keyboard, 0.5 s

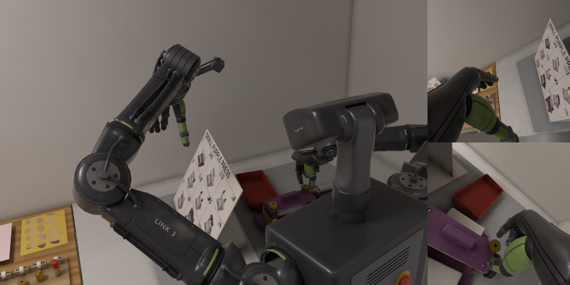R 237 768 1195, -1 100 0, -35 0 94, 25, tips 14 19 124, 15 74 125, 6 44 74, -10 40 66, -21 39 60. L -131 442 950, 0 100 0, 57 0 -82, 96, tips 15 12 123, 21 -106 124, 4 -106 125, -13 -107 122, -28 -104 102. Base. Camera 912, -3 45 89, 100 8 0

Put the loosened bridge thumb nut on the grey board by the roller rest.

R> f2 e29 x25 thumb 0 11 -1 index 0 -11 0
